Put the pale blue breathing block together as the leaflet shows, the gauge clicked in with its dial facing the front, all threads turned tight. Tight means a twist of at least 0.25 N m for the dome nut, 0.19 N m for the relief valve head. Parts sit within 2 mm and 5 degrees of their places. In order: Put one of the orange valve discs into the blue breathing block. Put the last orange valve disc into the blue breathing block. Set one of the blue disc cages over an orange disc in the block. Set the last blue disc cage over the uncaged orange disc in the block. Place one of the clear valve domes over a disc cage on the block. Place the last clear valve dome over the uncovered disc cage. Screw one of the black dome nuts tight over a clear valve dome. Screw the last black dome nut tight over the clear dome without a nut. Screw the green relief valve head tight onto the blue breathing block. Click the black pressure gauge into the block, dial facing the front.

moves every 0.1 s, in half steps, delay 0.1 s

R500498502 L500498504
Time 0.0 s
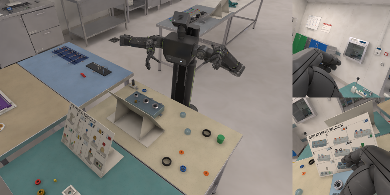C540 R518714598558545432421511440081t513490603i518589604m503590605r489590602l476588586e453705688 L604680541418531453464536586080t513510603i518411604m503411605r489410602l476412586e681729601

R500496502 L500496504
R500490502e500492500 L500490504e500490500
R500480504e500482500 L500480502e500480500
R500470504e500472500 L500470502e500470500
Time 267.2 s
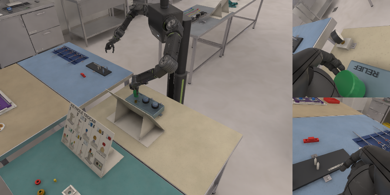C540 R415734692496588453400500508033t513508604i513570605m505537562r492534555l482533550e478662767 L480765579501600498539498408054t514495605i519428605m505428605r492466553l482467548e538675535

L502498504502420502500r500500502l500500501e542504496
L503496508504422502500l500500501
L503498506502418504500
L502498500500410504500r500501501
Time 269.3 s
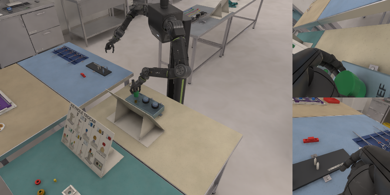C540 R415734692496588454400500508033t513508604i513570605m505537562r492534555l482533550e478662767 L480765579500600500595500531042t513488605i520434606m505433606r492466556l482467550e565698550

L504498500500516500500t500492499i500505500m500507499r500500499
L502498500500540500500t501484497i499510498m500511497r500500497l501500498
L502500500500566500500t501479496i499512498m500512497
L502500502500582500500
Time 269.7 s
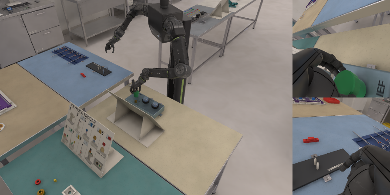C540 R415734692496588454400500508033t513508604i513570605m505537562r492534555l482533550e478662767 L480765579501600499599500515039t515486604i519434605m505435605r492466554l482467549e565696548

L502498502502584502500t496478495i500513498m500511497r500500498l501500498
L502498502502558502500t492479495r500500498
Lt488480495r500500498l500500498
L502498500500510500500
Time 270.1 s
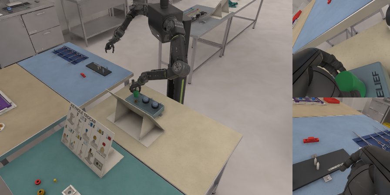C540 R415734692496588454400500508033t513508604i513570605m505537562r492534555l482533550e478662767 L480765579500600500596500473037t522485604i520436605m503436605r492467551l483467546e560687540

Lt486479495i500511498r500500498l500500498
Lt485479494m502510497r500500498
Lt493485497i500508499m502508498
Lt496495500i499502500m501503500r500500501l500500501
Lt501501500i499499500m499500500
Lt500501500i499498500m499499500
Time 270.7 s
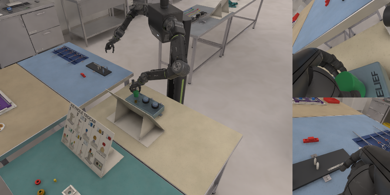C540 R415734692496588453400500508033t513508604i513570605m505537562r492534555l482533550e478662767 L480765580500600500596500471038t522486604i520435605m504435605r492467550l482467545e559686539

Lt499502500i500498500m500498500
Lt498502500i500498500m500498500
Lt497506500i500495500m500495500r500500501l500500501
Lt495506500i500494500m501494500r500500502l500500502
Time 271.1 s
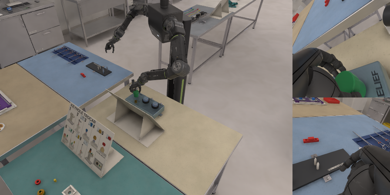C540 R415734692496588453400500508033t513508604i513570605m505537562r492534555l482533550e478662767 L480765579500600500595500470043t522488604i520433605m503433605r492467550l482467546e559686539

Lt494505500i500496500m502496500l500500503
Lt494502500r500500502l500500503
Lm501499500
Lt497500500r500500502
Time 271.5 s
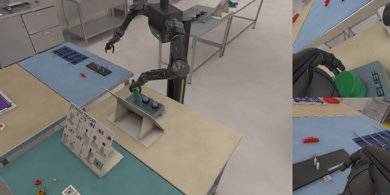C540 R415734692496588454400500508033t513508604i513570605m505537562r492534555l482533550e478662767 L480765579500600500595500470053t515494605i520428605m505428605r492467553l482467549e559686539

Ll500500501
Lt499500500
Lr499499501
hold
L502496500
L504478500
L502458504
L496458526506496499500
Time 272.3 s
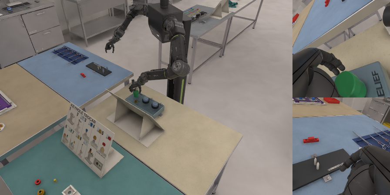C540 R415734692496588454400500508033t513508604i513570605m505537562r492534555l482533550e478662767 L480764579500600500595500470054t513494604i520428605m505427605r491466555l482467550e559685539

L491470551512490499500
L490484563518482498500
L490492563524474500500
L490496565528470499500e499538528
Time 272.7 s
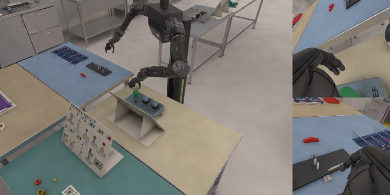C540 R415734692496588454400500508033t513508604i513570605m505537562r492534555l482533550e478662767 L479758586501600506597501475054t513494604i520428605m505427605r491466555l482467550e559686540

L490500569530470499500
L489500573532470499500
L489502573532470499500
L488504569530470499500
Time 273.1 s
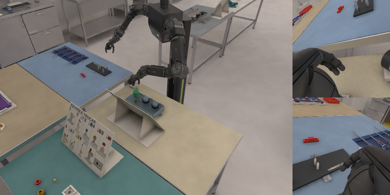C540 R415734692496588454400500508033t513508604i513570605m505537562r492534555l482533550e478662767 L477757599499597524600503494054t513494604i520428605m505427605r491466555l482467550e559694546

L490506565528470499500
L490508563524474500500
L492512561520480500500
L493516553
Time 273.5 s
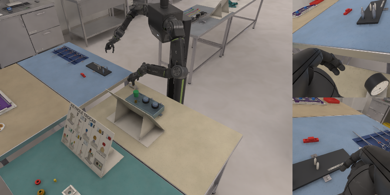C540 R415734692496588454400500508033t513508604i513570605m505537562r492534555l482533550e478662767 L474758612494591540599501513054t513494604i520428605m505427605r491466555l482467550e561703555

L496518541
L498514524502498500500
hold
hold
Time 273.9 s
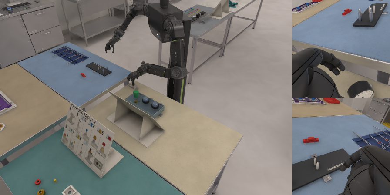C540 R415734692496588453400500508033t513508604i513570605m505537562r492534555l482533550e478662767 L473761621492589544598500518054t513494604i520428605m505427605r491466555l482467550e561709563

hold
L501516506500502502500t500497500i500502500m500503500
L499534512t500495500i500505500m500505500
L498546518498504502500m500505500
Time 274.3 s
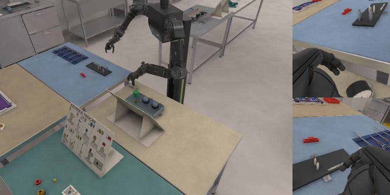C540 R415734692496588453400500508033t513508604i513570605m505537562r492534555l482533550e478662767 L472762621492589545598500518053t513493604i520428605m505428605r491466555l482467550e560709564

L498548520t500495500i500505500m500505500
L498542518t500497500i500501500m500502500
L499534516500500500500t500485498i499507499m500507498r500500499l501500499e490512517
L501520508t499500500i500501500m500501500r500500501l501500500
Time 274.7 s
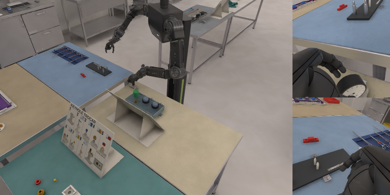C540 R415734692496588453400500508033t513508604i513570605m505537562r492534555l482533550e478662767 L472771625492589544599501516041t513488605i520434605m505434605r491466555l482467550e559712569

Lt500488498i500508499m500507499r500500499l500500499
L502502500t500505501i501499501m500498501r500500501l500500501
Li500498500
hold
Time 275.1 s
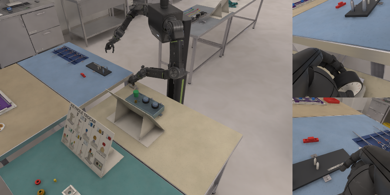C540 R415734692496588453400500508033t513508604i513570605m505537562r492534555l482533550e478662767 L471774626492589544599501516027t513479604i520439605m505439605r491466555l482467550e558713570

Lt500497500i500504500m500503500
Lt500494500i500511500m500510500
Li500511500m500511500
Lt500495500i500506500m500505500
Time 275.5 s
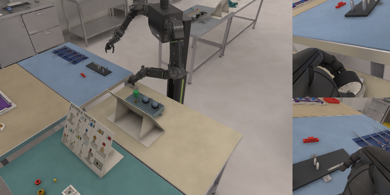C540 R415734692496588453400500508033t513508604i513570605m505537562r492534555l482533550e478662767 L471774626492589544599501516028t513481605i520441606m505440605r491466556l482467551e558713570

Lt500495500i500503500m500504500
Lt500494499i500504499m500503499l500500499
Lt501481493i498511496m500510495r500500498l500500498
Lt503469486i497517493m499515492l501500498
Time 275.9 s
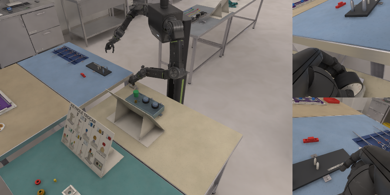C540 R415734692496588453400500508033t513508604i513570605m505537562r492534555l482533550e478662767 L471774626492589544599501516019t513478605i520446606m505446606r491466556l482467550e558713570

Lt503472488i498515494m499514494r500500497l501500498
Lt504472488i498516494m500514494l501500498
Lr500500498l501500498
Lt503475490i498515495r500500498l500500498
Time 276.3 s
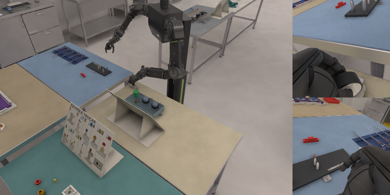C540 R415734692496588453400500508033t513508604i513570605m505537562r492534555l482533550e478662767 L471774626492589544599501516016t513476604i520448605m505447605r491466553l482467548e558713570

Lt502478492i498512496m498511495r500500498l500500498
Lt502481493i498510496m498510496r500500498l500500498
L502494500t502486496i498508498m499507498r500500498
L504476500t502488497i499507498m500506498r500499498l500499498
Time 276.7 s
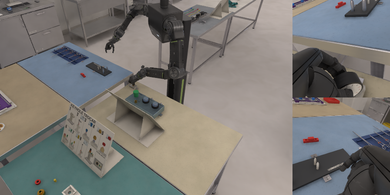C540 R415734692496588453400500508033t513508604i513570605m505537562r492534555l482533550e478662767 L471774626492589544599501516017t513477604i520448605m505447605r492466550l482467545e558713570

L504452500i499508498r500499498
L504424500t502488497i499507498
L502400496r500499499l500499499
L505388486t502486496
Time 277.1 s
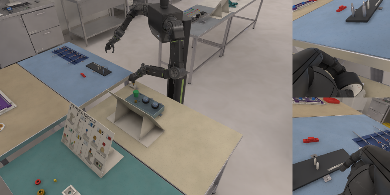C540 R415734692496588453400500508033t513508604i513570605m505537562r492534555l482533550e478662767 L472766626492589544599501516017t513478605i520448606m505447605r492466548l482466544e559712568

L505388471500498500500t502485495i499508497m499507497r500499499
L509410449500490500500t502484495e509466449
L514436428502482500500t502483495i498509497m500508497r500499499
L516462412502472500500t502479493i498511496m500510496
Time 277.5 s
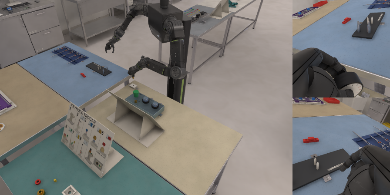C540 R415734692496588453400500508033t513508604i513570605m505537562r492534555l482533550e478662767 L472747621491589544598501519017t513477604i520448605m505447605r492465547l482465543e560708560

L519476402502464500500t503477492i498512496
L520488392500458500500
L522494386500458500500
L521498380500458500500t502478493
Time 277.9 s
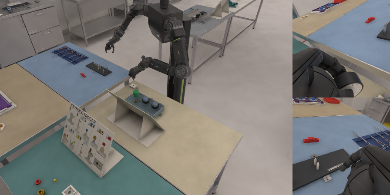C540 R415734692496588453400500508033t513508604i513570605m505537562r492534555l482533550e478662767 L475742604482589542593500538017t513477604i520448605m505448605r492464547l482465543e568701554

L519500378498460500500t502480493i498511496m499509496e544454474
L519504380498458500500t502482494i498510496m499508496e538460478
L520508386498458500500t502484495i498509497m500507497e533470487
L519516398500458500500t502485495i499508497e530484499
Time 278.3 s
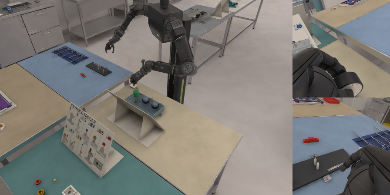C540 R415734692496588453400500508033t513508604i513570605m505537562r492534555l482533550e478662767 L477742583473589536580500560017t513477604i520448605m505448605r492464547l482465543e576693549

L516524410498460502500t502484495i499509497e523496508
L513542421498472500500t502483495
L512556431498484500500t502479493i498511496m499509496
L508558453t502478493
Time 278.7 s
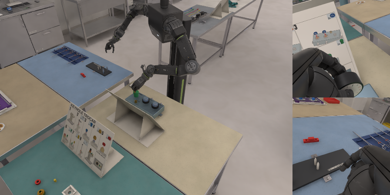C540 R415734692496588453400500508033t513508604i513570605m505537562r492534555l482533550e478662767 L479746566465589529564500577017t513477604i520448605m506448605r492464547l482465543e581691549

L506548475
L503528494
L504512500500500500500
Lt502480493
